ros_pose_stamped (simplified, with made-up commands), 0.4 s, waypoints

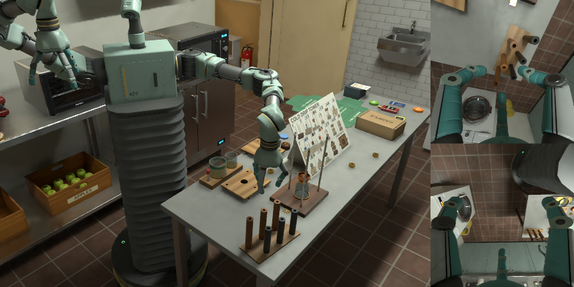R 365 -267 606, 0 0 -100, 0 100 0, 142, tips 0 -82 147, 71 41 147, -71 41 147. L 604 339 244, -1 0 -100, 24 97 0, 63, tips 0 40 146, 34 -20 146, -34 -20 147. Base. Camera 1528 -109 1001, -83 24 -51, 28 96 -1
right_pose: {position: {x: 0.3650, y: -0.2675, z: 0.6063}, orientation: {x: 0.000, y: -1.000, z: -0.001, w: 0.000}}
right_gripper: {position: 0.1421}
right_thumb: {thumb_x: 0.0000, thumb_y: -0.0818, thumb_z: 0.1467}
right_index: {index_x: 0.0707, index_y: 0.0408, index_z: 0.1467}
right_middle: {middle_x: -0.0707, middle_y: 0.0408, middle_z: 0.1467}
left_pose: {position: {x: 0.6045, y: 0.3390, z: 0.2440}, orientation: {x: -0.121, y: -0.993, z: -0.001, w: 0.004}}
left_gripper: {position: 0.0634}
left_thumb: {thumb_x: 0.0000, thumb_y: 0.0396, thumb_z: 0.1464}
left_index: {index_x: 0.0343, index_y: -0.0198, index_z: 0.1462}
left_middle: {middle_x: -0.0344, middle_y: -0.0202, middle_z: 0.1468}
base: {forward: 0.0000, left: 0.0000, turn_left: 0.000}

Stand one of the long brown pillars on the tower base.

right_pose: {position: {x: 0.3649, y: -0.2686, z: 0.6061}, orientation: {x: 0.000, y: -1.000, z: -0.001, w: 0.000}}
left_pose: {position: {x: 0.6512, y: 0.2646, z: 0.1654}, orientation: {x: -0.079, y: -0.997, z: -0.002, w: 0.000}}
left_gripper: {position: 0.0637}
left_thumb: {thumb_x: 0.0000, thumb_y: 0.0392, thumb_z: 0.1463}
left_index: {index_x: 0.0342, index_y: -0.0196, index_z: 0.1462}
left_middle: {middle_x: -0.0346, middle_y: -0.0205, middle_z: 0.1467}
